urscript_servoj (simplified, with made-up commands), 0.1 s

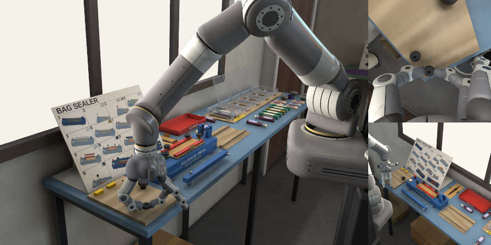R joints -53 48 -34 106 29 46 126, 537 235 20, 0 0 -100, -80 -60 0, 17, tips 0 -23 157, 30 109 169, 0 18 160, -30 109 168. Torso joints 771. Base. Camera 196 1032 595, 27 -90 -34, -96 -29 3
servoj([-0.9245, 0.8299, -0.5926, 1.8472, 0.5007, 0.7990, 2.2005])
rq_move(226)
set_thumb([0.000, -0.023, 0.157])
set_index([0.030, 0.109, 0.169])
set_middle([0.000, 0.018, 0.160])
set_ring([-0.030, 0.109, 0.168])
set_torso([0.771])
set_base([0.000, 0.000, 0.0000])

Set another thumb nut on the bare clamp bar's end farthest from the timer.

servoj([-0.9458, 0.7772, -0.6325, 1.8618, 0.4512, 0.8478, 2.2107])
rq_move(250)
set_thumb([0.000, -0.020, 0.156])
set_index([0.030, 0.106, 0.171])
set_middle([0.000, 0.012, 0.157])
set_ring([-0.030, 0.101, 0.173])
